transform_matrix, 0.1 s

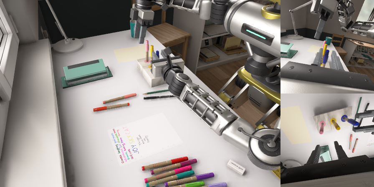R 378 -321 171, 19 -1 -98, 5 100 0, 46. L 343 -213 140, -16 -99 0, -99 16 1, 28. Base. Camera 688 410 536, -30 -71 -64, -91 41 -3
right matrix: -0.981 0.045 0.187 0.378 0.044 0.999 -0.009 -0.321 -0.187 -0.001 -0.982 0.171; gripper: 0.046
left matrix: 0.006 -0.988 -0.156 0.343 0.000 0.156 -0.988 -0.213 1.000 0.006 0.000 0.140; gripper: 0.028
base: 0.000 0.000 0.000

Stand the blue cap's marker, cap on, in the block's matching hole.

right matrix: -0.981 0.046 0.187 0.382 0.045 0.999 -0.009 -0.355 -0.187 -0.001 -0.982 0.171; gripper: 0.051
left matrix: 0.006 -0.988 -0.157 0.347 0.000 0.157 -0.988 -0.187 1.000 0.006 0.001 0.146; gripper: 0.032
